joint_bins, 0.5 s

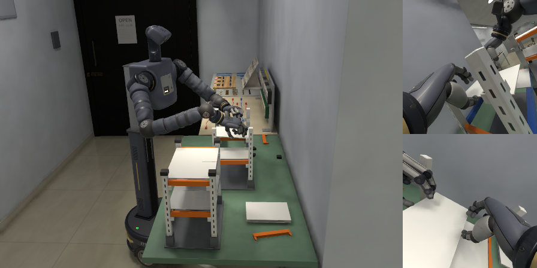R joints 45 43 -28 85 71 -59 -3, 661 -255 235, 15 32 -93, 90 36 27, 41, tips 15 18 125, 24 74 125, 7 74 125, -10 40 66, -21 39 60. L joints 47 15 -62 97 1 -34 53, 601 -131 248, 49 -52 -70, -59 39 -71, 40, tips 15 -19 124, 23 -74 125, 6 -74 125, -10 -40 66, -22 -39 60. Torso joints 769. Base. Camera 1240 -1860 903, -41 84 -36, 90 42 -4

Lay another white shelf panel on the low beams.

118 127 124 125 127 141 123 103 128 128 128 128 128 128 128 128 128 128 128 128 128 128 128 115 127 130 121 115 141 129 66 128 128 128 128 128 128 128 128 128 128 128 128 128 128 128 128 128 128 128
